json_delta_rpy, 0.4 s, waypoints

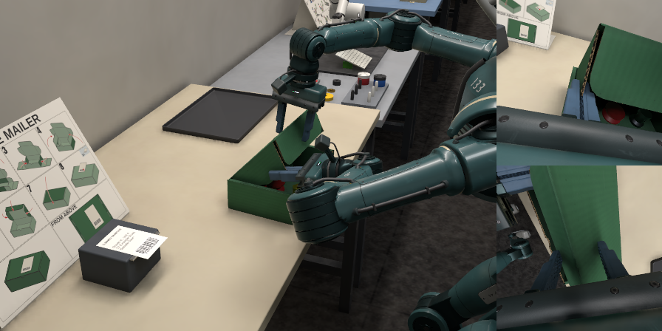R 510 8 168, 13 2 -99, 99 2 13, 55. L 499 121 112, 97 3 -23, 4 -100 3, 2. Base. Camera -5 1198 752, 42 -78 -46, -88 -47 -1

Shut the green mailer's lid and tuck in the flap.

{"right": {"position": {"x": 1.3, "y": -0.3, "z": -3.2}, "rotation": {"roll": -0.3, "pitch": 0.5, "yaw": -0.1}}, "left": {"position": {"x": -0.5, "y": -0.8, "z": 0.0}, "rotation": {"roll": -0.7, "pitch": 0.7, "yaw": -0.2}, "grip": 0.15}, "base": {"forward": 0.1, "left": 0.4, "turn_left": 0.0}}
